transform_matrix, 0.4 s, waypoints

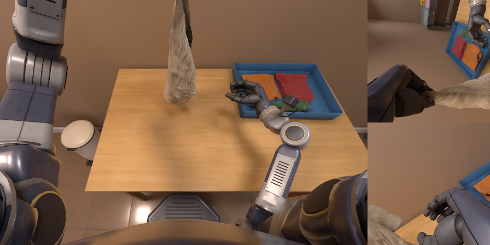R 478 -166 1088, 44 87 -25, 89 -45 1, 30, tips 15 24 124, 21 69 125, 4 70 125, -12 70 121, -28 72 109. L 548 7 1362, 68 -11 -72, 13 99 -3, 0, tips 13 -49 124, 22 -52 126, 4 -49 125, -13 -47 121, -28 -49 110. Base. Head 0 60. Camera 100 0 1521, 50 0 -87, 0 -100 0
right matrix: 0.103 0.894 0.436 0.478 0.226 -0.448 0.865 -0.166 0.969 0.009 -0.248 1.088; gripper: 0.030; thumb: 0.015 0.024 0.124; index: 0.021 0.069 0.125; middle: 0.004 0.070 0.125; ring: -0.012 0.070 0.121; little: -0.028 0.072 0.109
left matrix: -0.720 0.129 0.682 0.548 0.070 0.991 -0.113 0.007 -0.691 -0.033 -0.722 1.362; gripper: 0.000; thumb: 0.013 -0.049 0.124; index: 0.022 -0.052 0.126; middle: 0.004 -0.049 0.125; ring: -0.013 -0.047 0.121; little: -0.028 -0.049 0.110
base: 0.000 0.000 0.000
head: 0.000 1.045

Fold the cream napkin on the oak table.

right matrix: 0.089 0.908 0.409 0.484 0.201 -0.419 0.885 -0.164 0.976 0.004 -0.220 1.086; middle: 0.003 0.069 0.125; ring: -0.012 0.071 0.121; little: -0.027 0.072 0.109
left matrix: -0.674 0.319 0.666 0.544 0.222 0.948 -0.229 0.009 -0.704 -0.007 -0.710 1.362; thumb: 0.019 -0.076 0.110; index: 0.019 -0.031 0.117; middle: 0.005 -0.041 0.121; little: -0.028 -0.050 0.110
